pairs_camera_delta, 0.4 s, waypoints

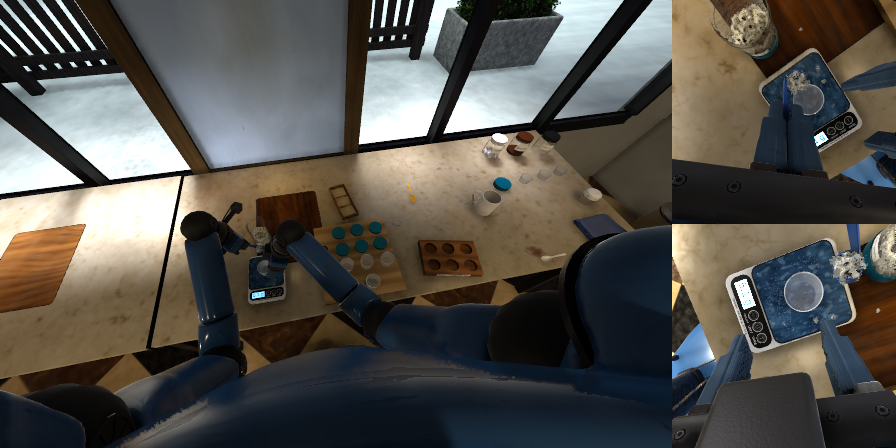R -214 135 820, -42 49 76, -1 -84 54, 66. L -301 65 790, 9 26 96, 81 54 -23, 6. Base. Head -10 57. Camera 922, 0 -54 -84

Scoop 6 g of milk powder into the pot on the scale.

R: position x=+0 y=+0 z=+0 | L: position x=+4 y=+59 z=+19 rotation rx=+5.3 ry=+3.2 rz=-2.1 grip=-6 | base forward=+0 left=+0 turn_left=+0.0 | head pan=+0.0 tilt=-0.1
